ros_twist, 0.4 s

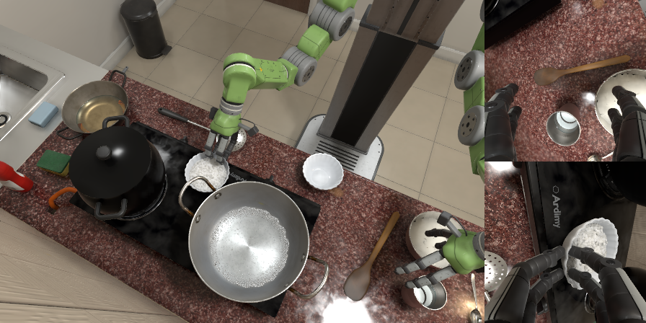R 634 -333 134, 52 -2 -85, 85 -3 52, 2, tips 18 -7 147, 18 11 147, -18 11 147, -18 -10 147. L 668 237 163, 11 -32 -94, -90 38 -24, 126, tips 18 74 147, 18 -74 147, -18 -74 147, -18 74 147. Camera 975 -65 925, -40 -22 -89, -46 89 -2

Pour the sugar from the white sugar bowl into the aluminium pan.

right_twist: {linear: {x: 0.002, y: 0.000, z: 0.027}, angular: {x: 0.01, y: -0.04, z: 0.00}}
right_gripper: {position: 0.000}
right_thumb: {thumb_x: 0.000, thumb_y: 0.037, thumb_z: -0.023}
right_index: {index_x: 0.000, index_y: -0.056, index_z: -0.032}
right_middle: {middle_x: 0.000, middle_y: -0.055, middle_z: -0.033}
right_ring: {ring_x: 0.000, ring_y: 0.056, ring_z: -0.032}
left_twist: {linear: {x: 0.000, y: 0.000, z: 0.000}, angular: {x: 0.00, y: 0.00, z: 0.00}}
left_gripper: {position: 0.126}
left_thumb: {thumb_x: 0.000, thumb_y: 0.000, thumb_z: 0.000}
left_index: {index_x: 0.000, index_y: 0.000, index_z: 0.000}
left_middle: {middle_x: 0.000, middle_y: 0.000, middle_z: 0.000}
left_ring: {ring_x: 0.000, ring_y: 0.000, ring_z: 0.000}
